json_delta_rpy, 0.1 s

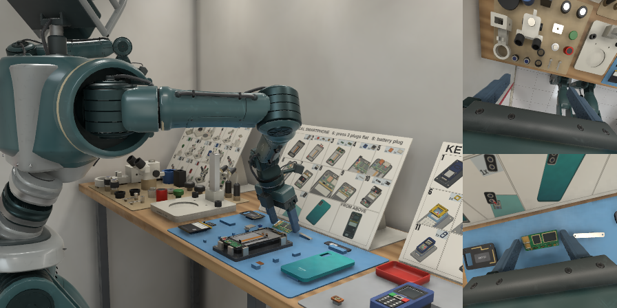R 568 -140 18, 38 2 -92, 0 -100 -2, 76. L 365 430 295, 0 0 -100, 0 -100 0, 110. Base. Camera -278 -1026 415, 59 79 -17, 80 -60 1

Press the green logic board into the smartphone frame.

{"right": {"grip": 0.58}}
